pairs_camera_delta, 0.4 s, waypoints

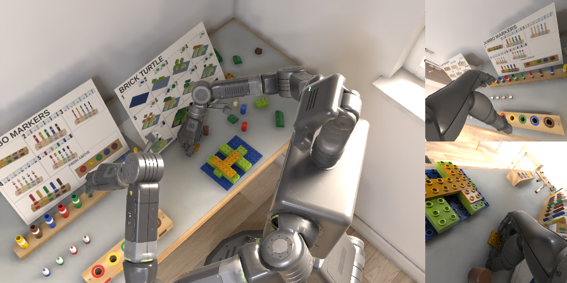R -68 23 1707, -4 53 85, -36 78 -51, 27, tips 16 18 106, 16 75 107, 7 43 74, -10 40 66, -21 39 60. L -254 121 1237, -3 53 85, 95 29 -14, 96, tips 15 12 123, 21 -106 124, 4 -106 125, -13 -107 122, -28 -104 102. Base. Camera 1455, 4 -53 -85

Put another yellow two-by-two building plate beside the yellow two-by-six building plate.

R: position x=+0 y=+0 z=+1 rotation rx=+0.1 ry=+0.1 rz=-0.1 grip=-8 thumb thumb_x=+0 thumb_y=+5 thumb_z=+0 index index_x=+1 index_y=-7 index_z=+0 middle middle_x=+0 middle_y=+0 middle_z=+0 little little_x=+0 little_y=+0 little_z=+0 | L: position x=+0 y=+0 z=+0 rotation rx=+0.1 ry=+0.0 rz=+0.0 | base forward=+0 left=+0 turn_left=+0.0
